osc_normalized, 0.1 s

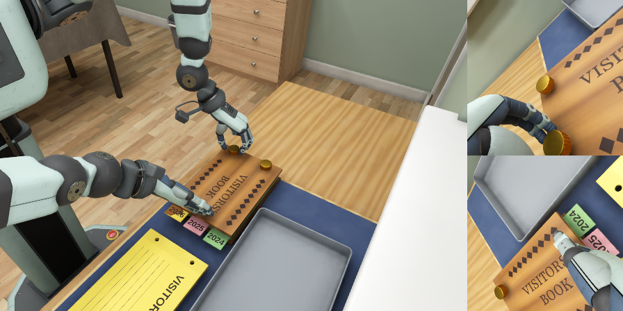R 435 179 145, 19 98 -3, 33 -9 -94, 25, tips 47 87 62, 22 121 81, 4 129 85, -15 121 82. L 392 342 70, -1 -1 -100, -95 -32 1, 32, tips 12 -18 104, 20 -62 106, 5 -62 105, -8 -34 55. Base. Camera 717 -154 595, -40 61 -68, 84 55 1

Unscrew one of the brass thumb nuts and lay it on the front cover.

[0.000, 0.003, -0.001, 0.000, 0.000, 0.000, 0.30, 0.000, 0.000, 0.000, 0.000, 0.000, 0.000, 0.000, 0.000, 0.000, 0.000, 0.000, 0.000, 0.000, 0.002, 0.000, -0.002, -0.001, -0.025, 0.22, 0.000, 0.000, 0.000, 0.000, 0.000, 0.000, 0.000, 0.000, 0.000, 0.000, 0.000, 0.000, 0.000, 0.000, 0.000]
